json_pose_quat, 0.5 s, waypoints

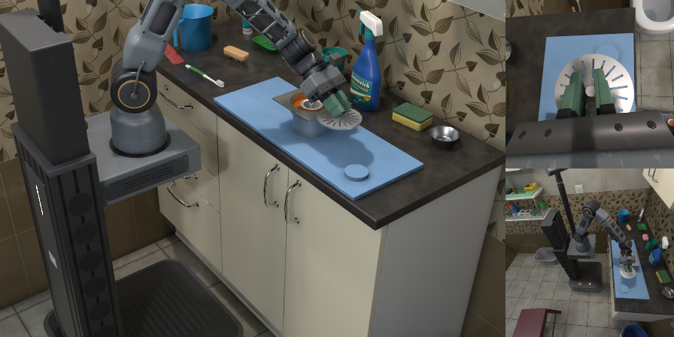R 447 -329 146, 13 -77 -62, -99 -17 1, 15. Base. Camera -567 -1389 965, 48 67 -56, 82 -58 0
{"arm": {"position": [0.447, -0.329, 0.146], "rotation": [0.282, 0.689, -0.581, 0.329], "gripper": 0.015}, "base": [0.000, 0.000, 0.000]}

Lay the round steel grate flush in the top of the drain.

{"arm": {"position": [0.471, -0.217, 0.145], "gripper": 0.009}}
